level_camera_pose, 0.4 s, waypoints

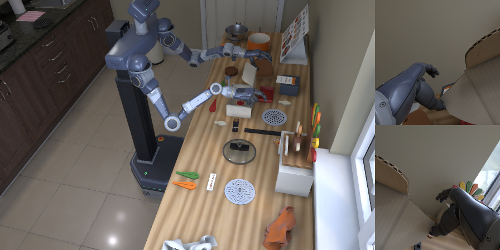R 295 1082 1276, 67 74 -9, 68 -66 -30, 76, tips 12 2 124, 23 92 126, 7 93 125, -10 40 66, -22 39 60. L 386 1082 1623, 63 73 -26, -74 67 9, 75, tips 12 -2 124, 24 -92 126, 7 -92 125, -10 -40 66, -21 -39 60. Base. Camera 1279, -5 69 72, 100 8 0
R574770569567574491568434470076t500500500i500500500m500500500r500500500l500500500 L597770656563573474426567509075t500500500i500500500m500500500r500500500l500500500 B500500500

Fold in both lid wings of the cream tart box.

R565771577566575505572439468076t505499501m500499500r500500499 L585771653555574462422562508076t505502500l501501500 B499500500
